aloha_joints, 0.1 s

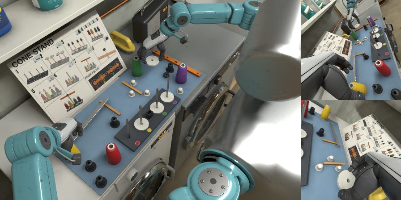R joints 82 49 -75 100 79 -58 3, 539 -174 133, 0 0 -100, 69 73 0, 51, tips 15 13 124, 21 79 126, 4 80 125. L joints 87 78 -69 111 107 -67 -24, 443 312 213, -1 0 -100, -57 82 0, 66, tips 15 -6 124, 21 -87 126, 4 -87 125. Torso joints 309. Base. Camera 64 435 859, 38 -47 -79, -78 -62 0
[1.520, 1.366, -1.204, 1.941, 1.863, -1.174, -0.411, 0.68, 0.015, -0.006, 0.124, 0.021, -0.087, 0.126, 0.004, -0.087, 0.125, 1.429, 0.862, -1.306, 1.753, 1.376, -1.020, 0.057, 0.53, 0.015, 0.013, 0.124, 0.021, 0.079, 0.126, 0.004, 0.080, 0.125, 0.309, 0.000, 0.000, 0.000]

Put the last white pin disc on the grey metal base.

[1.520, 1.366, -1.203, 1.941, 1.863, -1.174, -0.412, 0.69, 0.015, -0.007, 0.124, 0.021, -0.087, 0.126, 0.004, -0.088, 0.125, 1.465, 0.786, -1.319, 1.892, 1.184, -1.113, 0.452, 0.38, 0.015, 0.018, 0.124, 0.021, 0.077, 0.125, 0.004, 0.078, 0.125, 0.309, 0.000, 0.000, 0.000]
